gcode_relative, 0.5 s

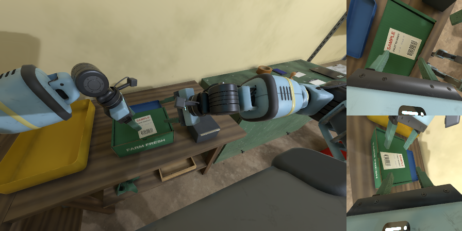R 496 -109 205, 61 57 -54, 67 -1 75, 60. L 536 10 158, 8 -32 -94, -99 -16 -2, 78. Base. Head -20 46. Camera 193 -28 503, 65 -24 -72, -34 -94 0

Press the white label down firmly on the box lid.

T2 G91 G1 X12.2 Y-37.3 Z-47.4 A0.3 B-0.9 C-6.6 S78.1
